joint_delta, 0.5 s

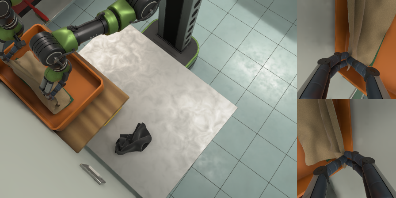R joints -9 57 52 0 -108 11, 840 -118 1270, 65 -2 -76, 76 -4 65, 0, tips 0 -7 145, 12 3 147, -12 3 146. L joints -10 55 53 0 -107 8, 834 105 1253, 65 -2 -76, -76 3 -65, 0, tips 0 8 145, 12 -3 147, -12 -4 146. Torso joints 842. Base. Camera 815 556 2141, -21 -19 -96, -66 76 0

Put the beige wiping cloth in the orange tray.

R497426588499485504500t500524486i500480489m500482490 L497443565499491503500t500475486i500520490m500519490 B500500500
